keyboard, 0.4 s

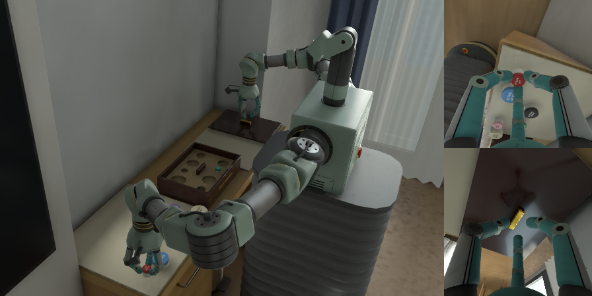R 156 914 1777, 0 100 0, 42 0 91, 32, tips 0 -24 147, 21 12 146, -20 12 147. L -156 916 859, 0 100 1, -92 0 -39, 20, tips 0 19 146, 16 -9 146, -15 -8 146. Base. Camera 985, 3 52 85, 100 -5 0

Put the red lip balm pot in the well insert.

L> r1 x15
